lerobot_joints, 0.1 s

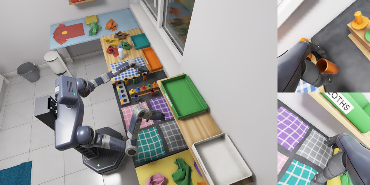R joints 22 75 -29 90 34 -116 24, 558 -193 273, 0 0 -100, 100 0 0, 96, tips 15 -12 123, 21 106 124, 4 106 125, -13 107 122, -28 104 102. L joints 42 65 -46 57 45 -71 -3, 665 386 75, 0 0 -100, -100 0 0, 44, tips 15 -16 125, 24 -75 126, 6 -75 125, -10 -40 66, -22 -39 59. Torso joints 480. Base. Camera 361 -652 1338, 12 56 -82, 95 -29 -6
{"right_j1.pos": 22.2, "right_j2.pos": 74.7, "right_j3.pos": -29.4, "right_j4.pos": 90.2, "right_j5.pos": 34.0, "right_j6.pos": -115.6, "right_j7.pos": 24.2, "right_grip.pos": 100, "right_thumb_x.pos": 14.9, "right_thumb_y.pos": -11.9, "right_thumb_z.pos": 123.1, "right_index_x.pos": 21.1, "right_index_y.pos": 105.6, "right_index_z.pos": 124.2, "right_middle_x.pos": 3.9, "right_middle_y.pos": 106.2, "right_middle_z.pos": 125.3, "right_ring_x.pos": -12.5, "right_ring_y.pos": 106.7, "right_ring_z.pos": 121.6, "right_little_x.pos": -28.2, "right_little_y.pos": 104.3, "right_little_z.pos": 102.2, "left_j1.pos": 42.4, "left_j2.pos": 64.8, "left_j3.pos": -45.8, "left_j4.pos": 57.5, "left_j5.pos": 44.8, "left_j6.pos": -70.6, "left_j7.pos": -3.0, "left_grip.pos": 46, "left_thumb_x.pos": 15.1, "left_thumb_y.pos": -15.7, "left_thumb_z.pos": 124.6, "left_index_x.pos": 23.6, "left_index_y.pos": -75.3, "left_index_z.pos": 125.6, "left_middle_x.pos": 6.3, "left_middle_y.pos": -74.9, "left_middle_z.pos": 125.1, "left_ring_x.pos": -10.0, "left_ring_y.pos": -40.1, "left_ring_z.pos": 66.4, "left_little_x.pos": -21.7, "left_little_y.pos": -38.8, "left_little_z.pos": 59.4, "t1.pos": 479.7, "forward.pos": 0.0, "left.pos": 0.0, "turn_left.pos": 0.0}

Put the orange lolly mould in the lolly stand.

{"right_j1.pos": 22.2, "right_j2.pos": 74.7, "right_j3.pos": -29.4, "right_j4.pos": 90.2, "right_j5.pos": 34.0, "right_j6.pos": -115.6, "right_j7.pos": 24.2, "right_grip.pos": 100, "right_thumb_x.pos": 14.9, "right_thumb_y.pos": -11.9, "right_thumb_z.pos": 123.1, "right_index_x.pos": 21.1, "right_index_y.pos": 105.6, "right_index_z.pos": 124.2, "right_middle_x.pos": 3.9, "right_middle_y.pos": 106.2, "right_middle_z.pos": 125.3, "right_ring_x.pos": -12.6, "right_ring_y.pos": 106.7, "right_ring_z.pos": 121.6, "right_little_x.pos": -28.2, "right_little_y.pos": 104.3, "right_little_z.pos": 102.2, "left_j1.pos": 42.4, "left_j2.pos": 64.8, "left_j3.pos": -45.8, "left_j4.pos": 57.5, "left_j5.pos": 44.8, "left_j6.pos": -70.6, "left_j7.pos": -3.0, "left_grip.pos": 38, "left_thumb_x.pos": 15.1, "left_thumb_y.pos": -19.7, "left_thumb_z.pos": 124.6, "left_index_x.pos": 23.6, "left_index_y.pos": -70.3, "left_index_z.pos": 125.6, "left_middle_x.pos": 6.3, "left_middle_y.pos": -69.9, "left_middle_z.pos": 125.1, "left_ring_x.pos": -10.0, "left_ring_y.pos": -40.1, "left_ring_z.pos": 66.6, "left_little_x.pos": -21.4, "left_little_y.pos": -38.8, "left_little_z.pos": 59.2, "t1.pos": 479.7, "forward.pos": 0.1, "left.pos": -0.1, "turn_left.pos": 0.0}
